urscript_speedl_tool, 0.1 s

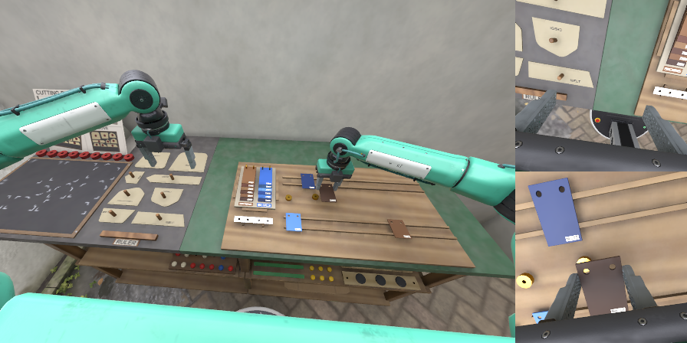R 260 543 438, 1 100 0, 100 -1 -7, 53. L -251 375 393, 0 100 0, 100 0 -7, 110. Base. Camera 1448, 0 72 69, 100 0 0

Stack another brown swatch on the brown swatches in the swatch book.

speedl(in_tool([0.070, -0.221, -0.005, 0.00, 0.00, 0.00]), a=5) # right
rq_move(157) # right
speedl(in_tool([0.000, 0.000, 0.000, 0.00, 0.00, 0.00]), a=5) # left
rq_move(0) # left
set_base([0.000, 0.000, 0.00])
